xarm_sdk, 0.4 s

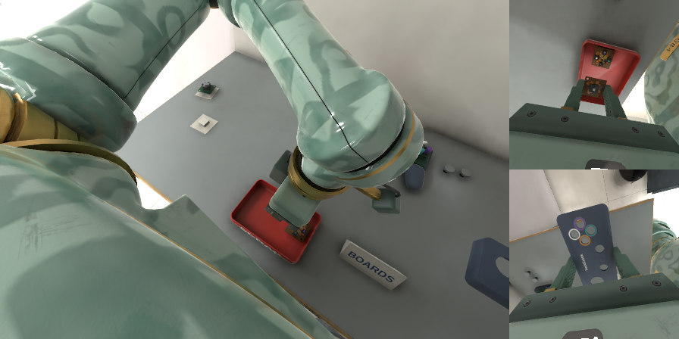R 384 -205 106, -1 1 -100, -100 -8 1, 65. L 291 102 58, -1 18 -98, -99 -12 -1, 36. Base. Head 42 58. Camera 151 46 396, 39 36 -85, 67 -74 0
right.set_servo_cartesian([384.5, -205.5, 105.9, 179.6, 0.4, -85.2])
right.set_gripper_position(500)
left.set_servo_cartesian([290.8, 102.3, 58.0, -179.4, 10.2, -82.9])
left.set_gripper_position(279)
base.move(0.0, 0.0, 0.0)
head.move(42.4, 58.3)

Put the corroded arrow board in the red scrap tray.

right.set_servo_cartesian([384.9, -205.3, 106.1, 179.6, 0.4, -85.2])
right.set_gripper_position(423)
left.set_servo_cartesian([284.4, 102.5, 45.6, -180.2, 10.3, -83.0])
left.set_gripper_position(252)
base.move(0.1, 0.0, 0.0)
head.move(42.3, 58.3)
